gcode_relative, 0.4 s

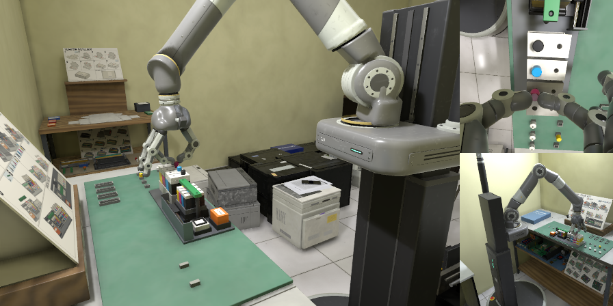R 521 -268 113, -1 0 -100, 99 13 -1, 6, tips 0 -18 159, 30 95 176, 0 12 161, -30 96 176. Camera 650 628 394, -31 -91 -28, -94 33 -3

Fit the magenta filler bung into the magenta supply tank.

G91 G1 X2.4 Y0.1 Z-2.0 A0.0 B0.0 C0.0 S0.0
M100 (thumb) 0.0 7.3 -5.7
M100 (index) 0.0 0.8 -1.1
M100 (middle) 0.0 -11.4 -9.4
M100 (ring) 0.0 0.4 -1.2
